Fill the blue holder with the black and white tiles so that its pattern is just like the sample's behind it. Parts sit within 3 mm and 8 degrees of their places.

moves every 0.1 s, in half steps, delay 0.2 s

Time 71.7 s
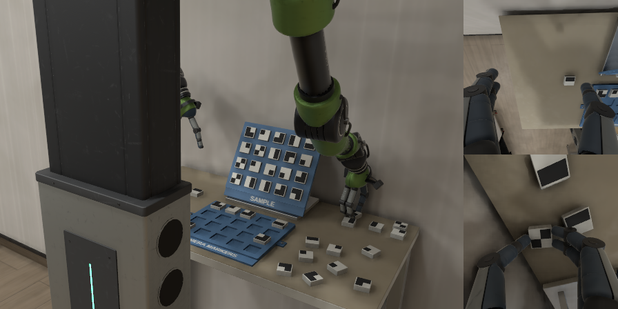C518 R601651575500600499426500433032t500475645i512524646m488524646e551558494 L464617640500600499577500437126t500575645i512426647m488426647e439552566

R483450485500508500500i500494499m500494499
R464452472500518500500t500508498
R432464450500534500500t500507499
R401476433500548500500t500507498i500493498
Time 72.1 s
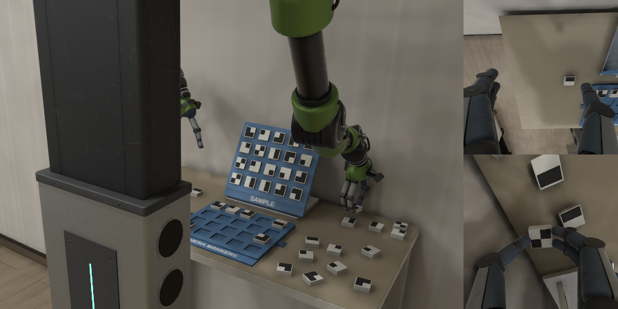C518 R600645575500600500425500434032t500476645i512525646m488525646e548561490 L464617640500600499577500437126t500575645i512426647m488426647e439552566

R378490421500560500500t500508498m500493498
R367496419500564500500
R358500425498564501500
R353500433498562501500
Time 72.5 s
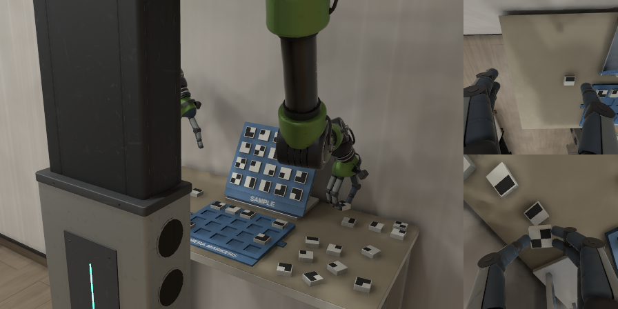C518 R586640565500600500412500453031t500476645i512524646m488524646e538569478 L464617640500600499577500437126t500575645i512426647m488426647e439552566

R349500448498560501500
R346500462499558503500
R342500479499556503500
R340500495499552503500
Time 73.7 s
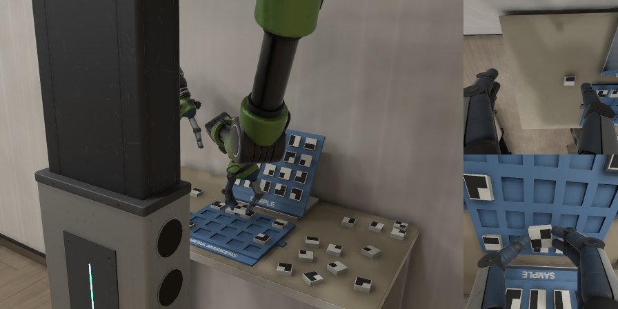C518 R510641559500600500410500543031t500476645i512524646m488524646e515567485 L464617640500600499577500437126t500575645i512426647m488426647e439552566

R480516504
Rt500507498i500494499m500494499
Rt500505499i500495499m500495499
hold
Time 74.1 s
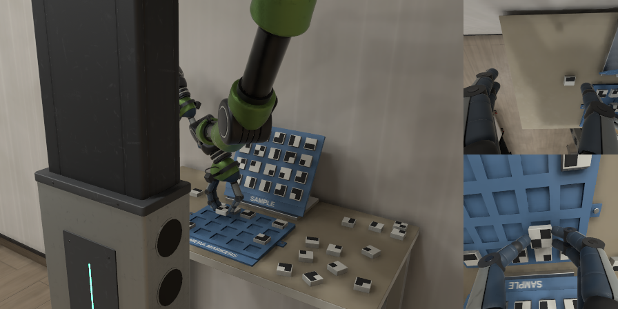C518 R500645563500600500416500554031t500476645i512524646m488524646e509560494 L464617640500600499577500437126t500575645i512426647m488426647e439552566

hold
R501506497
R501514497498498501500
R501518497
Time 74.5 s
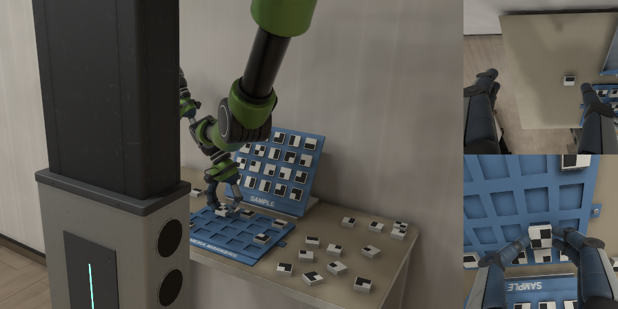C518 R499645563500600500416500554032t500475646i512525647m488525646e509560495 L464617640500600499577500437126t500575645i512426647m488426647e439552566

R501518497
R502514495
R500510496t500504499i500496499m500496499
R501506497t500501500i500499500m500499500
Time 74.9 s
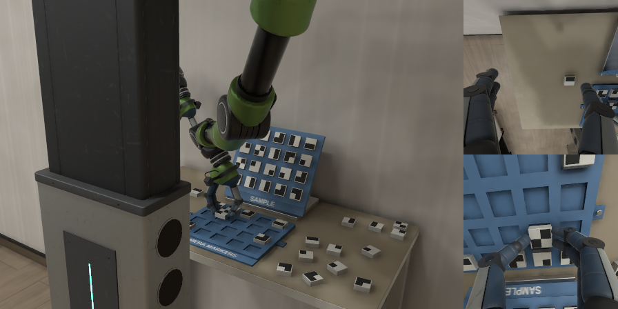C518 R499648563499600499415500553032t500475646i512525647m488525646e509559497 L464617640500600499577500437126t500575645i512426647m488426647e439552566

Rt500499500i500501500m500501500
R501500497t500498500i500502500m500502500
Rt500497500i500503500m500503500
hold
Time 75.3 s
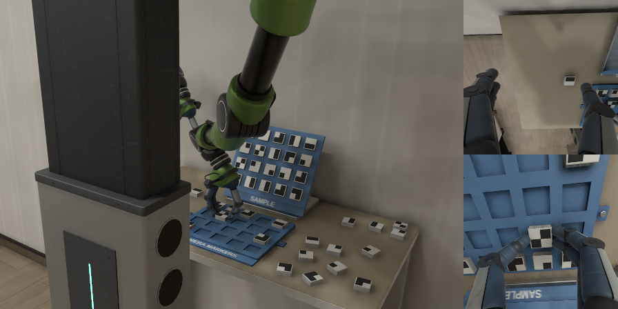C518 R499649563499600499415500553033t500475646i512525647m488525647e508558497 L464617640500600499577500437126t500575645i512426647m488426647e439552566

Ri500501500
Rt500498500m500502500
hold
Rm500502500
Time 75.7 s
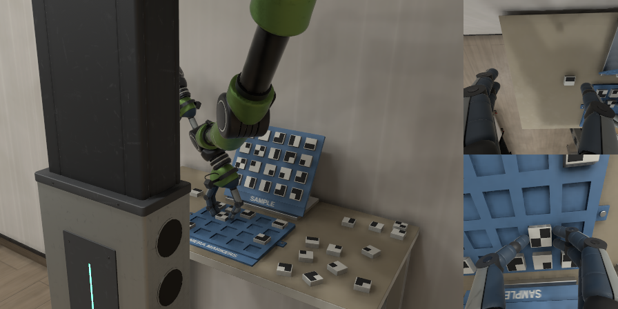C518 R499649563499600499415500553037t500473645i512527647m488527647e508558497 L464617640500600499577500437126t500575645i512426647m488426647e439552566

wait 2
R500490496
R500480496
R501464497t500499500m500499500
R505454496
R522454486501496497500
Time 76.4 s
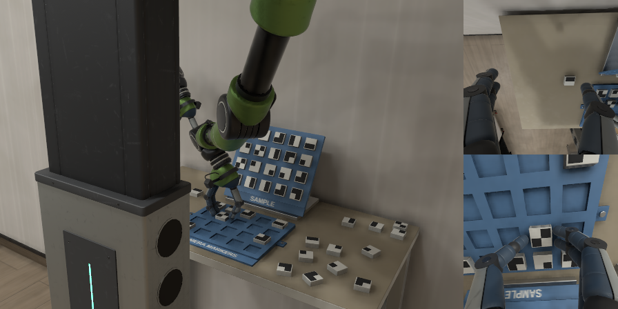C518 R499648563499600499415500553040t500471645i512527647m488529646e509559496 L464617640500600499577500437126t500575645i512426647m488426647e439552566

R545462473501490497500t500498500i500502500m500501500
R580476454499482498500
R609488439500476500500i500502500
R628496427500472500500m500501500
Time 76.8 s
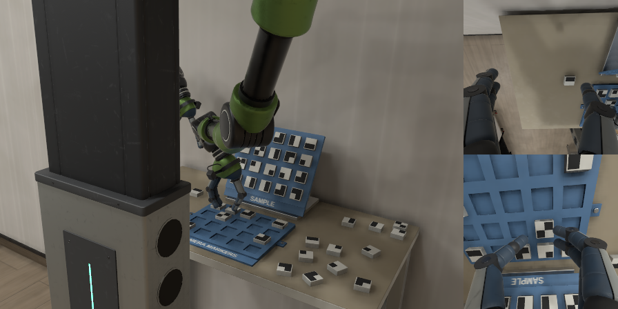C518 R502641562500600500414500552040t500470645i512528647m488528646e511563491 L464617640500600499577500437126t500575645i512426647m488426647e439552566

R639498423502472499500
R640498420502474499500
R642498419501476497500
R640500420501478497500
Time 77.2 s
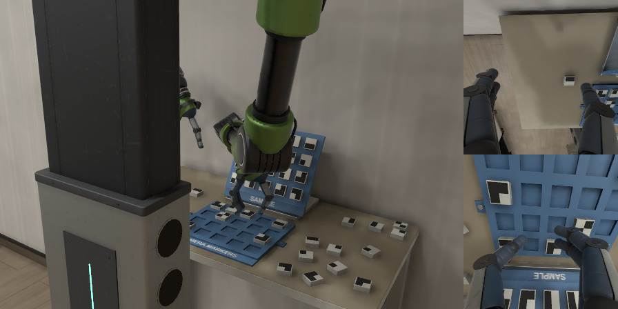C518 R522640551500600500408500538043t500469645i512529647m488529646e520571474 L464617640500600499577500437126t500575645i512426647m488426647e439552566

R637504423501480497500
R623510431499484498500
R604518442501488497500
R572524459
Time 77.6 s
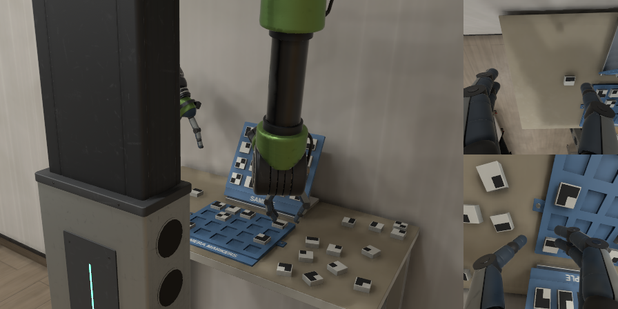C518 R545640538500600500403500526043t500469645i512529647m488529646e525575457 L464617640500600499577500437126t500575645i512426647m488426647e439551566

R544526475501496497500
R521518487
hold
hold
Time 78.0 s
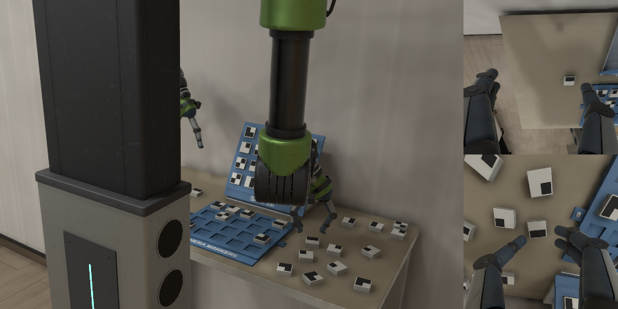C518 R560643530500600500402500520043t500469645i512529647m488529646e526576450 L464617640500600499577500437126t500575645i512426647m488426647e439551566

hold
R500516500
R500532500501498502500
R500540500
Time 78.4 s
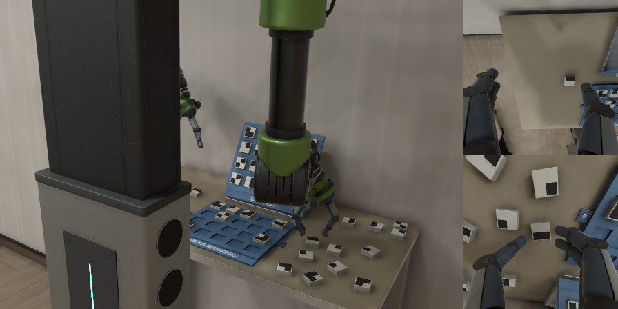C518 R561644530501600500402501520043t500469645i512529647m488529646e526576449 L464617640500600499577500437126t500575645i512426647m488426647e439551566

R500536500t500504500i500496500m500496500
R499522498500500500500t500510500i500495500m500490500
R499510498t500510500i500495500m500495500
Rt500505500i500495500m500495500
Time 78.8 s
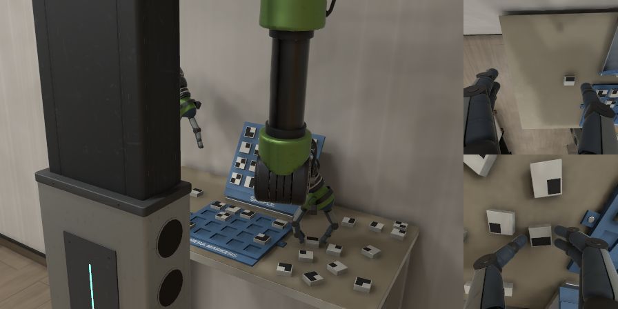C518 R561651530500600500402500519040t500471645i512528647m488528646e526576451 L464617640500600499577500437126t500575645i512426647m488426647e439551566

Rt500501500i500499500m500499500
Rt500504499i500497499m500496499
Rt500508497i500494498m500493498
Rt500510497i500493498m500492498
R501498497
R501490497
R501480497
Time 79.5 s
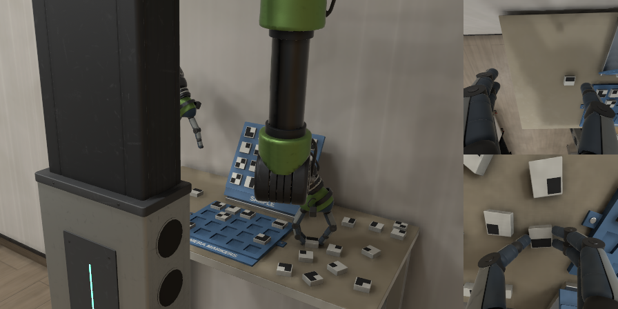C518 R561651530500600500402500519031t500476645i512525647m488524647e526576451 L464617640500600499577500437126t500575645i512426647m488426647e439551566

R499466498
R498458501500498500500
R489454509500486500500
R475458523500470500500
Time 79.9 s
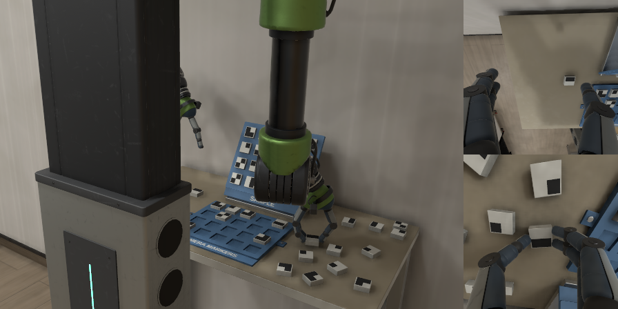C518 R561650530500600500402500519031t500476645i512525647m488524647e526576450 L464617640500600499577500437126t500575645i512426647m488426647e439551566

R452470542500446500500
R436482559500428500500
R423490571500412500500
R416496578501406502500
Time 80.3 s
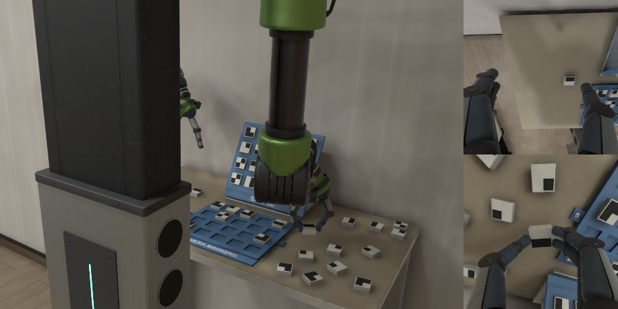C518 R557642534500600500400500505031t500476645i512525647m488524647e526576450 L464617640500600499577500437126t500575645i512426647m488426647e439551566

R412500580501404502500
R412502580503406501500
R420506572503414501500
R431512563503426501500
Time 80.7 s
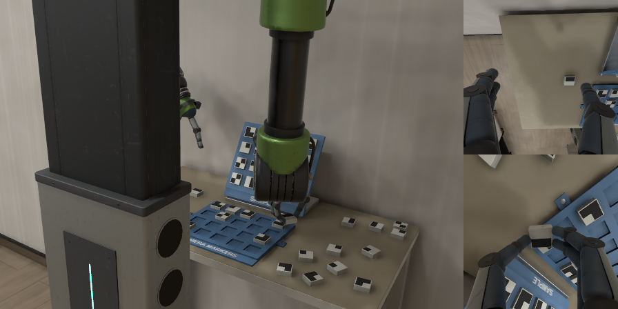C518 R543641547500600499411500454031t500476645i512525647m488524647e525576453 L464617640500600499577500437126t500575645i512426647m488426647e439551566

R451518544503446501500
R470520526501466502500
R487514510
hold
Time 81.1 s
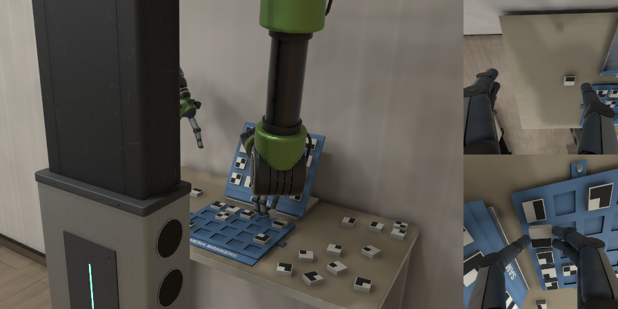C518 R532642557501600499437500422031t500476645i512525647m488524647e524575459 L464617640500600499577500437126t500575645i512426647m488426647e439551566

R499502498
R501500497503500501500
hold
hold
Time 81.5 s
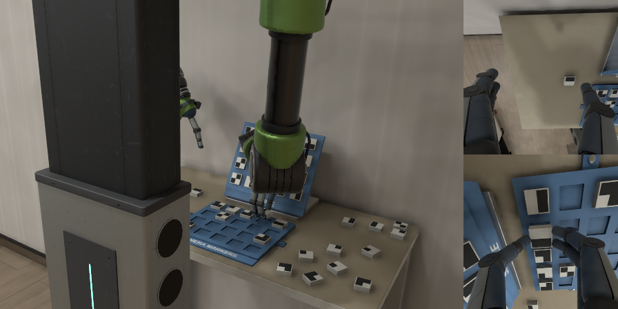C518 R529645560500600499446500416031t500476645i512525647m488524647e524575460 L464617640500600499577500437126t500575645i512426647m488426647e439552566

hold
R499508498500498500500
R499516498500496500500
R499520498
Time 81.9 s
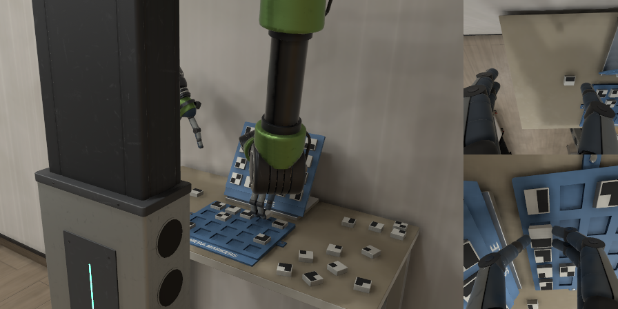C518 R529645560500600500446500416031t500476645i512525647m488524647e524575459 L464617640500600499577500437126t500575645i512426647m488426647e439551566

R500518500
R499516498
R501512497t500506498i500495499m500494499
Rt500502500i500498500m500498500
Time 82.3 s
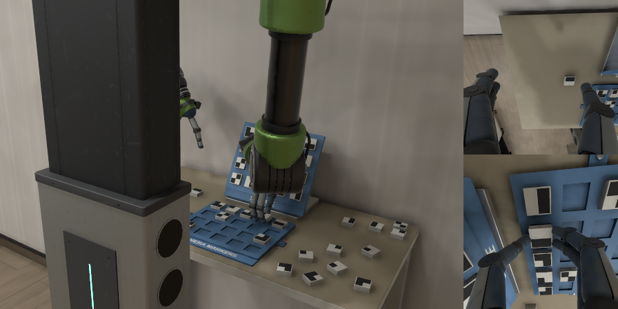C518 R529648560500600500447500415031t500476645i512525647m488524647e524575460 L464617640500600499577500437126t500575645i512426647m488426647e439551566

R501502497t500499500i500501500m500501500
Rt500498500i500502500m500502500
Rt500497500i500503500m500503500
Ri500503500
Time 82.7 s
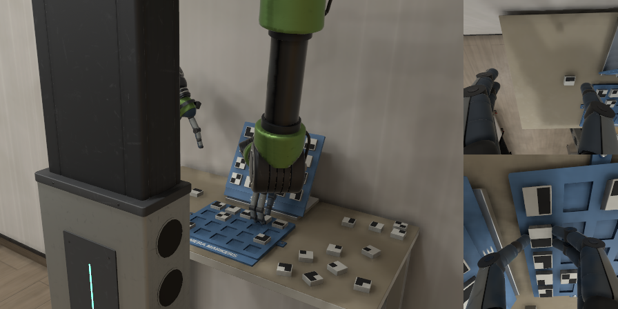C518 R529649560500600500447500415033t500475646i512526647m488525647e524575460 L464617640500600499577500437126t500575645i512426647m488426647e439551566

Rm500503500
Ri500503500
hold
Rt500498500m500502500
hold
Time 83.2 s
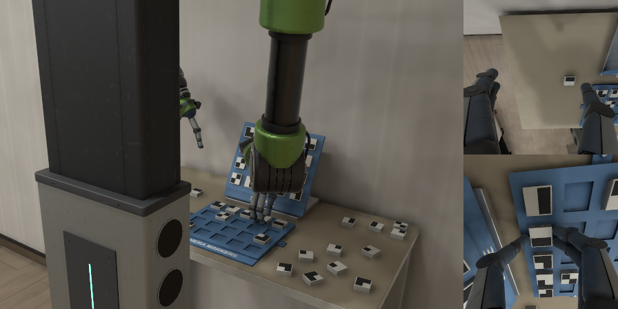C518 R529649560500600500447500415038t500473645i512528646m488528646e524575460 L464617640500600499577500437126t500575645i512426647m488426647e439551566

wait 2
R501492497
R501482497
R501466497i500500501m500499500
R502454495i500499500
R511454480500502500500i500498500
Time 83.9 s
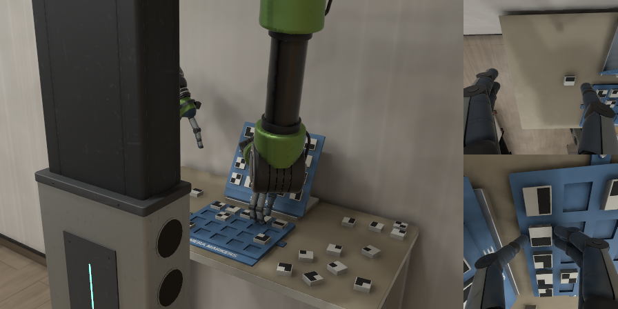C518 R529649560500600500447500415040t500471645i512529646m488529646e524575460 L464617640500600499577500437126t500575645i512426647m488426647e439551566

R524462460500504500500t500498500i500501500m500501500
R545476431500508500500i500501500
R561486407500510500500
R573494389500514500500m500501500
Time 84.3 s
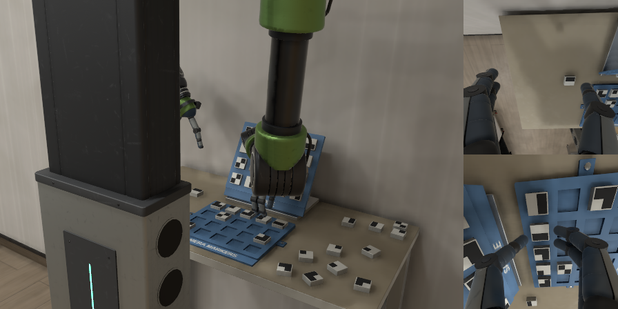C518 R531641558500600500447500415040t500471645i512529647m488528646e524575457 L464617640500600499577500437126t500575645i512426647m488426647e439551566

R579498383499516498500
R580500380497520499500
R580500380497522499500
R579500378500526500500
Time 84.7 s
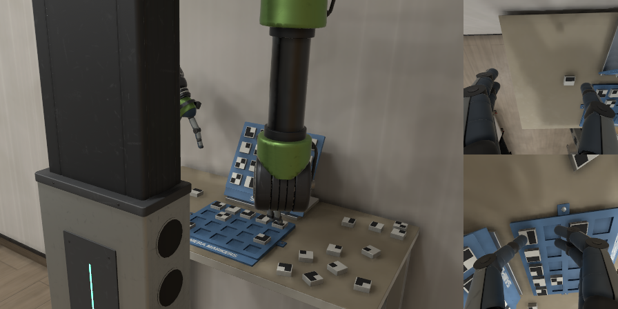C518 R542640541500600500441500419043t500469645i512530647m488529646e525576441 L464617640500600499577500437126t500575645i512426647m488426647e439551566

R579500378499528498500
R577502379499532498500
R577504383499534498500
R571510395499534498500
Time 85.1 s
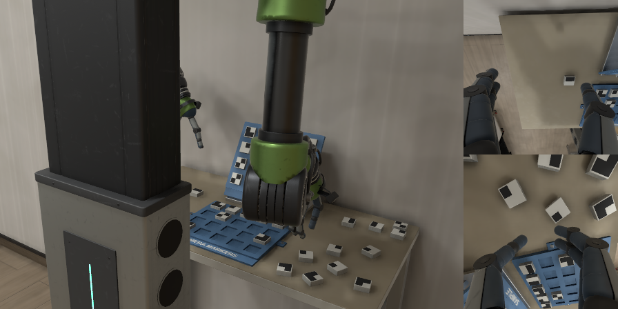C518 R554640524499600500432500427043t500469645i512530647m488529646e519574426 L464617640500600499577500437126t500575645i512426647m488426647e439551566

R561518412499530498500
R542524439499522498500
R523526462
R510516483499506498500
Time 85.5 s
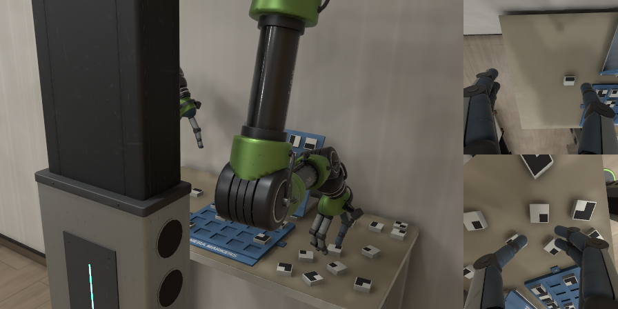C518 R568641503499600500418500443043t500469645i512530647m488530646e510571420 L464617640500600499577500437126t500575645i512426647m488426647e439551566

R503508492
hold
hold
hold
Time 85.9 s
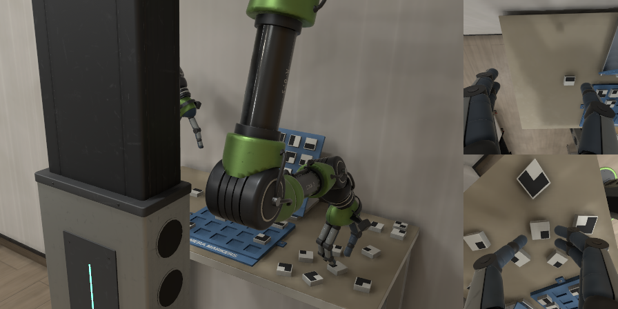C518 R570644499500600500414500448043t500469645i512530647m488530646e508571420 L464617640500600499577500437126t500575645i512426647m488426647e439551566

R502516499
R502530499
R502540499
R499534498t500504500i500496500m500496500
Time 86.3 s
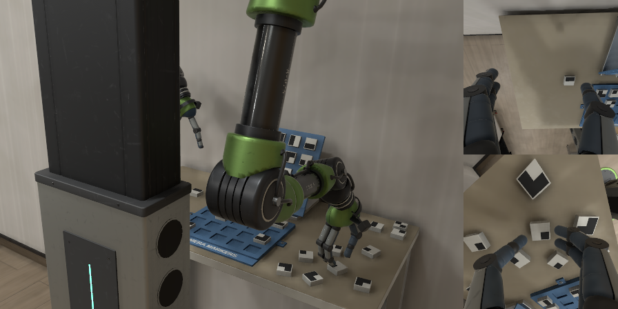C518 R571645499500600500414500448043t500469645i512530647m488530646e508571420 L464617640500600499577500437126t500575645i512426647m488426647e439551566

R499522498t500510500i500495500m500490500
Rt500505500i500495500m500494500
Rt500505500i500495500m500495500
Rt500501500i500499500m500499500
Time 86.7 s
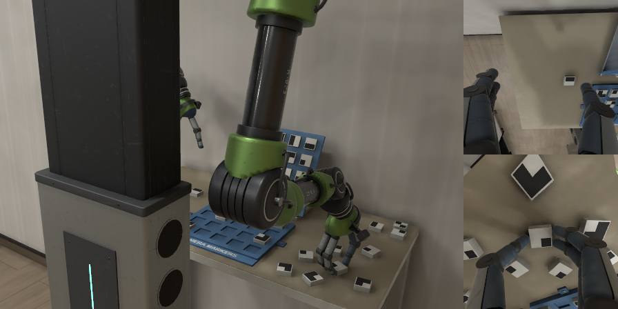C518 R571651499500600500414500448034t500475646i512526647m488525647e509571421 L464617640500600499577500437126t500575645i512426647m488426647e439551566

R501502497t500505499i500497499m500496499
Rt500509497i500495498m500494498
Rt500510497i500494498m500493498
R499498498m500493498
R499488498m500492498
R497472499
R489454505500498500500
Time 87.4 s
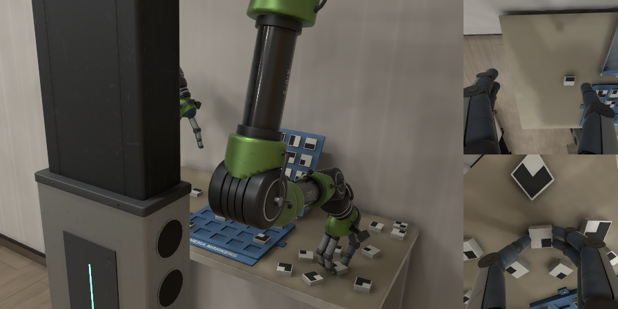C518 R571651499500600500414500448031t500476645i512525646m488524646e509571421 L464617640500600499577500437126t500575645i512426647m488426647e439551566

R472444516500492500500
R441450540500482500500
R409464562501472502500
R385480578501464502500
